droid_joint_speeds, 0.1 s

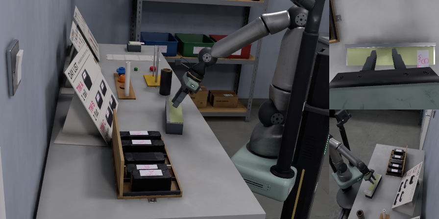R joints -34 -10 -11 136 9 26 -18, 393 168 889, 41 28 -87, 56 -83 0, 38. Torso joints 332. Base. Camera -316 1559 1472, 44 -82 -37, -86 -50 8

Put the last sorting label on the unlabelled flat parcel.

[-0.01, -0.18, -0.76, 0.13, 0.40, 0.05, -0.99, 0.66, 0.000, 0.000, 0.000, 0.00]
